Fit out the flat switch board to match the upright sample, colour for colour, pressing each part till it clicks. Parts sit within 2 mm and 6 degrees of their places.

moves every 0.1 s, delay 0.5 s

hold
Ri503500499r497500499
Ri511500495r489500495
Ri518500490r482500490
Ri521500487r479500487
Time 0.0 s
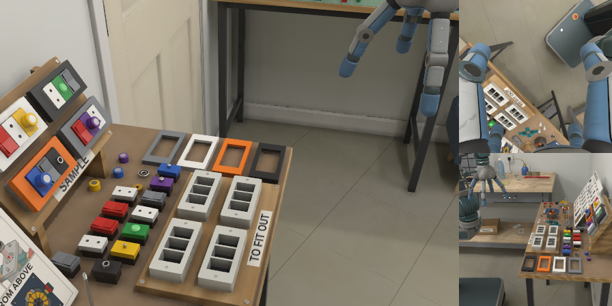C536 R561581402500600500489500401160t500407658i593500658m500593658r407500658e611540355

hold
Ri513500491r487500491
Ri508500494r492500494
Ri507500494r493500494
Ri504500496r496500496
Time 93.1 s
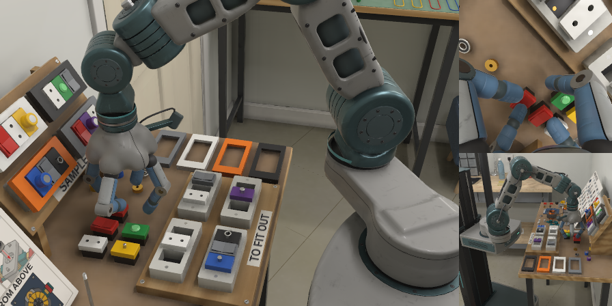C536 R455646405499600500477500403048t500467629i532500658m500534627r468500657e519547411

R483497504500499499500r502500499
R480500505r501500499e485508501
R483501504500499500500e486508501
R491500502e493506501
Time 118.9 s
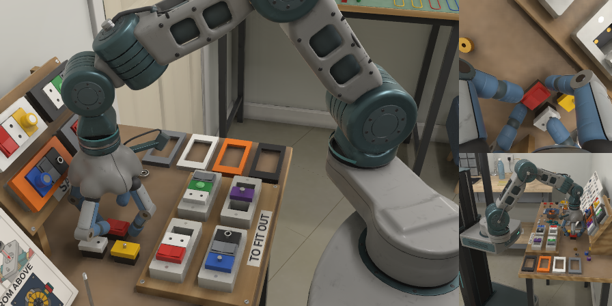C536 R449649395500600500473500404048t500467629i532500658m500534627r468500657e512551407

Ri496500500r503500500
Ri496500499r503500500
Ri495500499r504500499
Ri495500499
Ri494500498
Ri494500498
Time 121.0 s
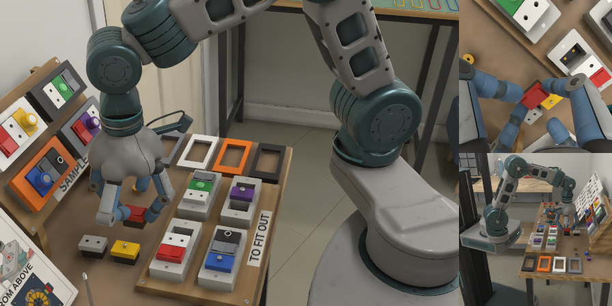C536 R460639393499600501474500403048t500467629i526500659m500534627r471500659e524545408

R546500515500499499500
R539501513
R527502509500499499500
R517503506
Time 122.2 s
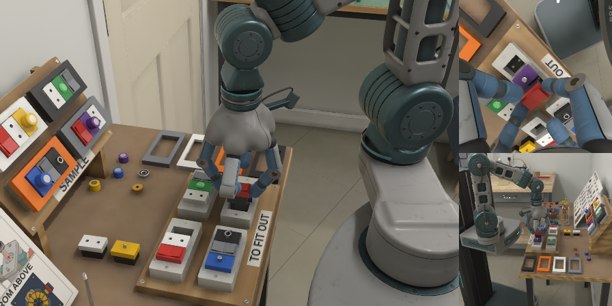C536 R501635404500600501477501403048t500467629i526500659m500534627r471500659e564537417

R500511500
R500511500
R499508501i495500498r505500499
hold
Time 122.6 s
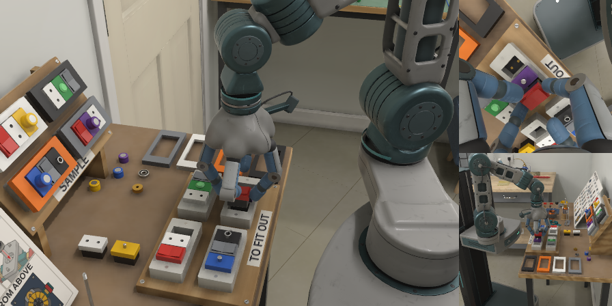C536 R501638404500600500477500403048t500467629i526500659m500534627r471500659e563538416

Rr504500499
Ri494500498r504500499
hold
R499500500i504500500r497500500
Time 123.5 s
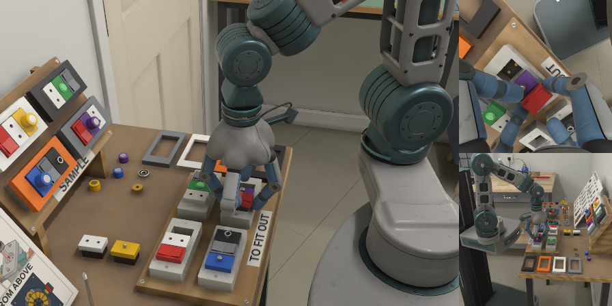C536 R501642404500600500477500403048t500467629i529500659m500534627r475500658e561538416

hold
hold
Ri498500500
Ri497500499
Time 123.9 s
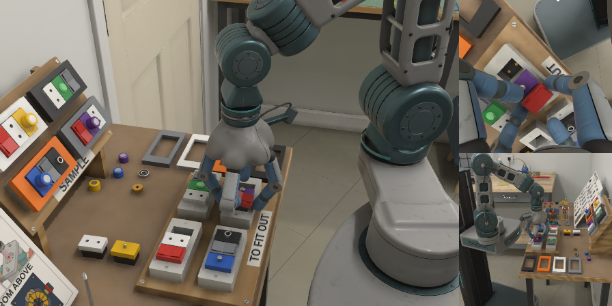C536 R501642404500600500477500403048t500467629i532500659m500534627r471500658e560538416

Ri496500499
Ri496500499
hold
R500500500500500501500i497500499
R500499500501500505500
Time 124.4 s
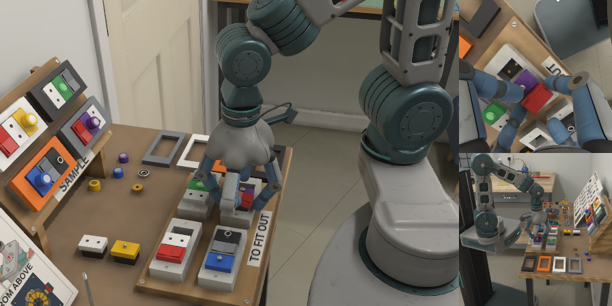C536 R501642404500600500477500403048t500467629i531500660m500534627r468500658e560538416

R502498499503500509500i498500499
R503497499504500512500i499500499
R503497499504500513500e526499502
R503497498504500512500i501500500
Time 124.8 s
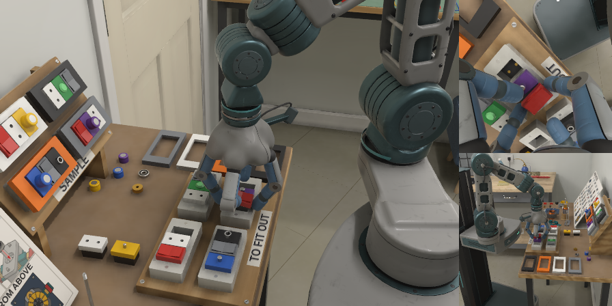C536 R501642404500600500477500403048t500467629i530500659m500534627r468500658e561538416

R504497498504500510500i501500501e520500499
R501498499502500506500i501500501
hold
hold
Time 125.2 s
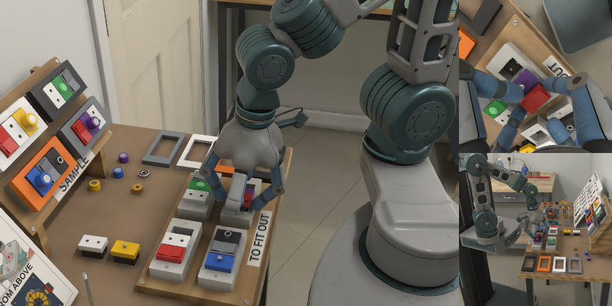C536 R502642404486599504478501403048t500467629i529500659m500534627r468500658e567537417

R500501500500500500500
hold
R500500500
Ri494500498r504500500
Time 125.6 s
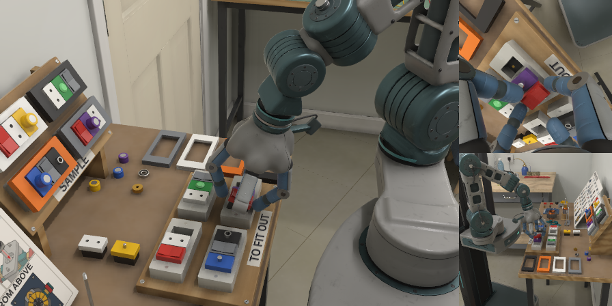C536 R502640404475596508477502403048t500467629i530500659m500534627r468500658e575537417

Rr503500501
hold
Ri495500499r503500500
hold
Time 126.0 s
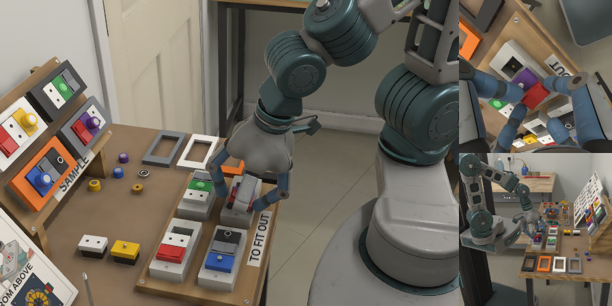C536 R502641404475596508477502403048t500467629i530500660m500534627r468500658e575537417

Rr504500500
Ri496500499
Ri495500499
Ri494500498
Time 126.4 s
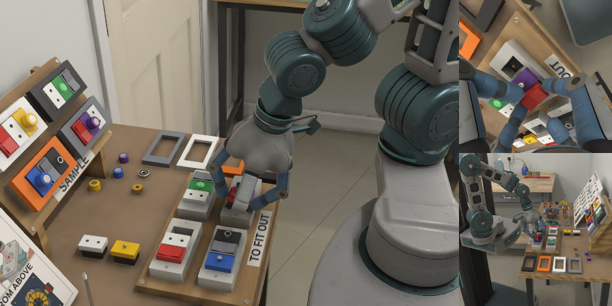C536 R502641404475596508477502403048t500467629i527500658m500534627r470500659e575537417

hold
hold
R500494500
R500488500
R499489500499500497500
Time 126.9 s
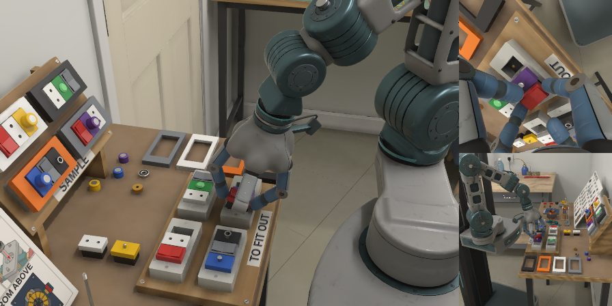C536 R502640404475596508477502403048t500467629i526500659m500534627r470500660e575537417

R498493501498500493500
R497496501497500491500
R497497502497500490500
R497497502497500489500
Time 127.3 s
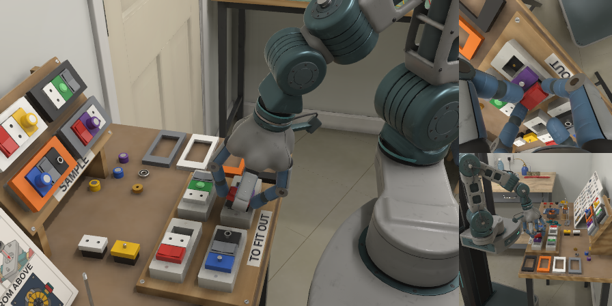C536 R502639404475596508477502403048t500467629i525500658m500534627r470500660e576537417

R496498501497500489500
R497499501497500491500
R499500501498500494500
R499500501499500497500
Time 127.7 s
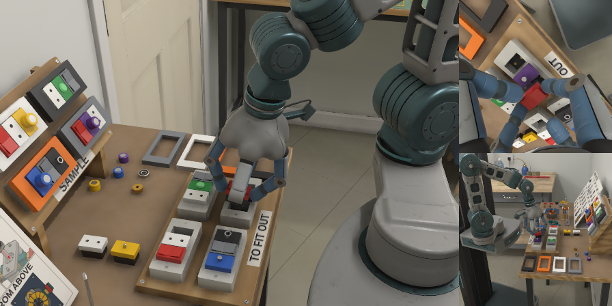C536 R502636404484599505477501403048t500467629i525500658m500534627r469500660e574537417

hold
R500500500
hold
hold
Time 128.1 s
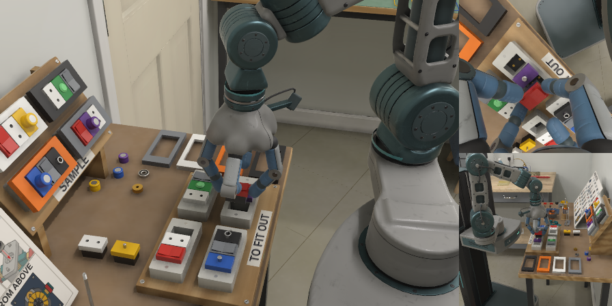C536 R501635404498600501478500403048t500467629i525500658m500534627r469500660e566538416

hold
R502501499500500501500
R503502498500500502500
R503505499
R501507500
R500509500
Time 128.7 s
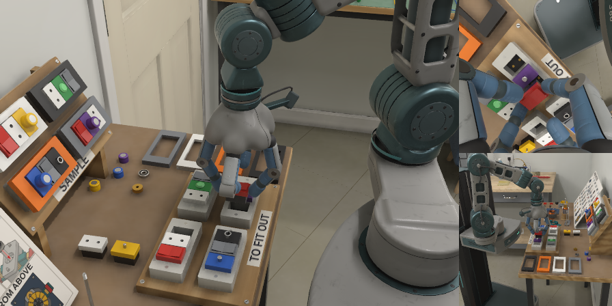C536 R501635405500600500478500403048t500467629i525500658m500534627r469500660e565538416

R500510499
R500511500
R500510500
R500507500
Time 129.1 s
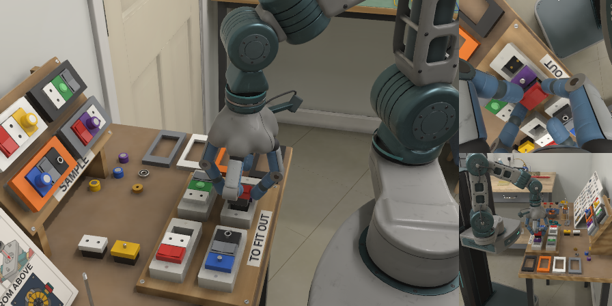C536 R502637404498600500478500403048t500467629i525500658m500534627r469500660e566538416

hold
hold
hold
Ri503500500r497500499
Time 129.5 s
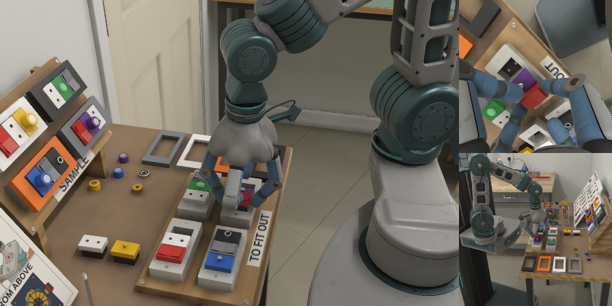C536 R502641404498600500478500403048t500467629i525500658m500534627r469500660e564538415

hold
hold
Ri503500500r497500499
hold
